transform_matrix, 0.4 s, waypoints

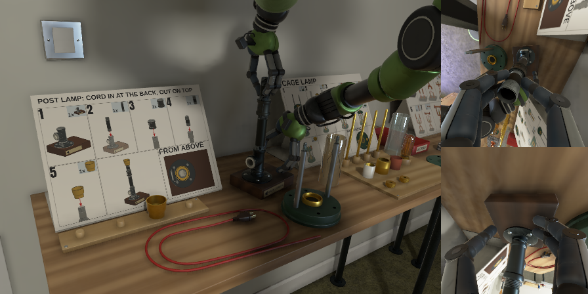R 612 -243 61, 11 41 -91, -94 -25 -23, 60, tips 0 -39 145, 12 39 146, -12 38 147. L 595 -178 279, -22 -2 -98, 97 11 -22, 18, tips 0 18 145, 12 -17 146, -12 -17 146. Base. Camera -98 335 451, 81 -46 -36, -48 -88 5
right matrix: 0.323 -0.940 0.112 0.612 -0.877 -0.253 0.409 -0.243 -0.356 -0.231 -0.905 0.061; gripper: 0.060; thumb: 0.000 -0.039 0.145; index: 0.012 0.039 0.146; middle: -0.012 0.038 0.147
left matrix: -0.109 0.970 -0.219 0.595 0.994 0.108 -0.015 -0.178 0.009 -0.219 -0.976 0.279; gripper: 0.018; thumb: 0.000 0.018 0.145; index: 0.012 -0.017 0.146; middle: -0.012 -0.017 0.146
base: 0.000 0.000 0.000

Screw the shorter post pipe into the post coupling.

right matrix: 0.331 -0.936 0.120 0.607 -0.873 -0.255 0.417 -0.241 -0.360 -0.242 -0.901 0.053; gripper: 0.070; thumb: 0.000 -0.039 0.146; index: 0.012 0.058 0.147
left matrix: 0.464 0.868 -0.178 0.596 0.886 -0.453 0.100 -0.180 0.006 -0.204 -0.979 0.279; gripper: 0.003; thumb: 0.000 0.009 0.142; index: 0.012 -0.010 0.144; middle: -0.012 -0.012 0.144
